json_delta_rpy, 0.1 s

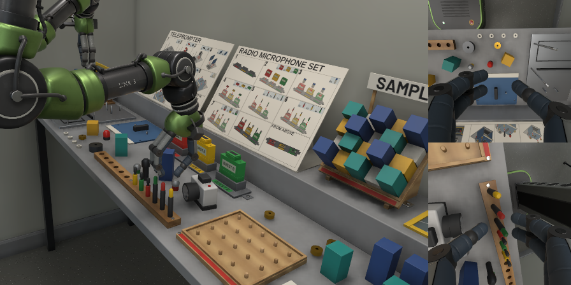R 312 -169 120, -29 3 -96, -95 9 29, 31, tips 0 -25 145, 12 24 146, -12 24 146. L 326 401 273, 0 0 -100, 10 99 0, 32, tips 0 25 145, 12 -24 147, -12 -24 147. Base. Camera -111 -848 501, 59 73 -36, 79 -60 8

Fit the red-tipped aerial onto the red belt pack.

{"right": {"position": {"x": 0.2, "y": -0.5, "z": -0.8}}}
